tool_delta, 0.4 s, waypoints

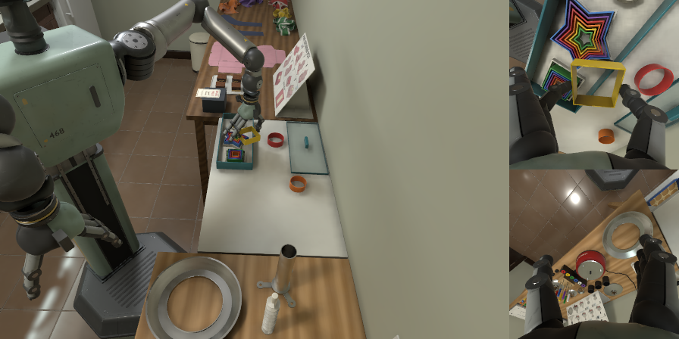R -310 540 288, 0 100 0, 62 0 79, 126, tips 0 -75 145, 23 74 147, 0 74 147, -23 74 147. L 11 798 1027, -3 100 -2, 86 4 50, 71, tips 0 48 145, 23 -97 134, 0 -40 146, -23 -93 137. Base. Camera 896, 3 70 71, 100 -5 0

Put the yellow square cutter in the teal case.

R500500500500500500500 L465424507501501548485t500497500i500500500m500504500r500500500 B500500500
